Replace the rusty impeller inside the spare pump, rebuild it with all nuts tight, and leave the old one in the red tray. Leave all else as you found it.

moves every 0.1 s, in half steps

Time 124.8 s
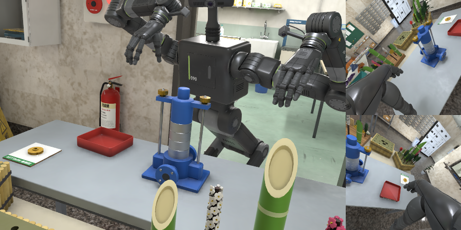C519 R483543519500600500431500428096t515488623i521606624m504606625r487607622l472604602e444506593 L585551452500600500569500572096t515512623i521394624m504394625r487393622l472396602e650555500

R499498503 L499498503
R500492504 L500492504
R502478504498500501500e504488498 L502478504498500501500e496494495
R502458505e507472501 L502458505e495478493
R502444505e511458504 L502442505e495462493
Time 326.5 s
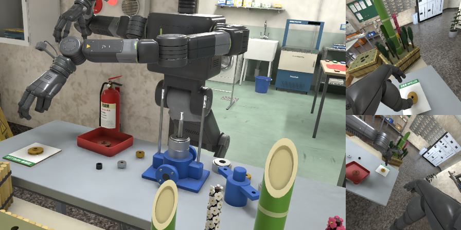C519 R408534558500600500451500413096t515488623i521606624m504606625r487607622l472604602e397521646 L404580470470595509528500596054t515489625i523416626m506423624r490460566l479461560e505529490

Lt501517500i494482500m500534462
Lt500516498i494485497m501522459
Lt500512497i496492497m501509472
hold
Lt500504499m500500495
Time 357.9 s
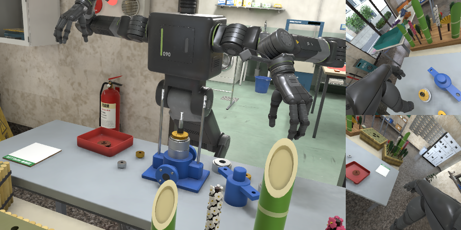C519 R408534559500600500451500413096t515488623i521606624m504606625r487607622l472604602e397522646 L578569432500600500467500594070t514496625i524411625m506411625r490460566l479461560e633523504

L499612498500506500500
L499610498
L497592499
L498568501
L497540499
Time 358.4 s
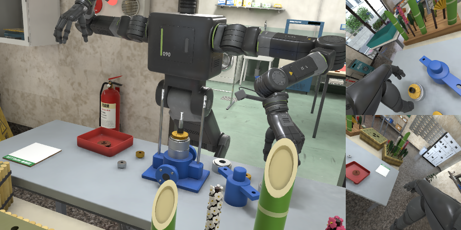C519 R408534559500600500451500413096t515488623i521606624m504606625r487607622l472604602e397522646 L579592432500600500470500595070t514496625i524411625m506411625r490460566l479461560e632523502

hold
hold
hold
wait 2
L497500499
L497500497
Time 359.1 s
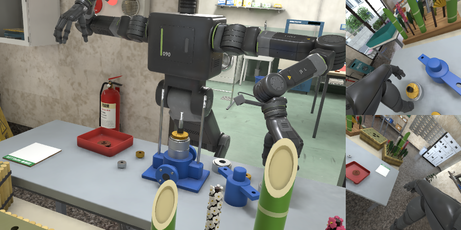C519 R408534559500600500451500413096t515488623i521606624m504606625r487607622l472604602e397522646 L578595432500600500470500595070t514496625i524411625m506411625r490460566l479461560e631523501

hold
hold
hold
L498512501500496500500
L496528502500492500500
L496542502
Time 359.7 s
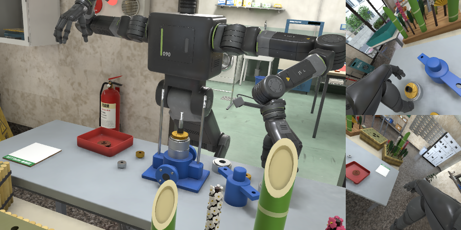C519 R408534559500600500451500413096t515488623i521606624m504606625r487607622l472604602e397522646 L578598432500600500468500595070t514496625i524411625m506411625r490460566l479461560e630522499

L497548499500496500500e486502482
L499546498e487508486
L497542499e488510488
L499532498
L498524501
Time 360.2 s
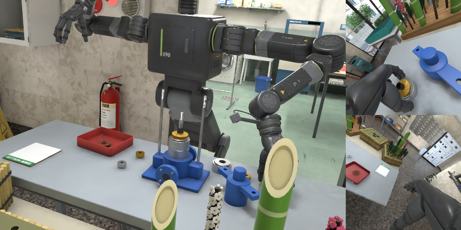C519 R408534559500600500451500413096t515488623i521606624m504606625r487607622l472604602e397522646 L578608432500600500466500594070t514496625i524411625m506411625r490460566l479461560e627523495

L500512500
hold
hold
Lt501499500i500503500m500503500
Lt501493500i500508500m500508500
Lt500489500i500512500m500512500
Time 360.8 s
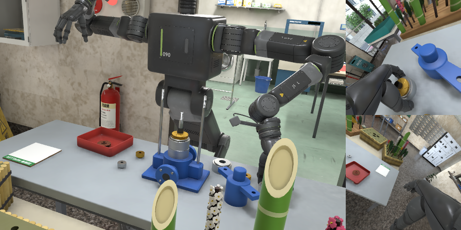C519 R408534559500600500451500413096t515488623i521606624m504606625r487607622l472604602e397522646 L578610432500600500466500594062t515493625i524416625m506416625r490460566l479461560e627524495

Lt500489500i500511500m500511500
Lt500491500i500499500m500505500
Lt500497500i500501500m500501500
Lt501488499i499505500m500504499r500499498l500500498
Lt501480497i499511498m500509497r500500497
Lt501479496i499511498m500511497l501500497
Lt501478496i499513498m500512497r500500497
Lr500500497l501499497
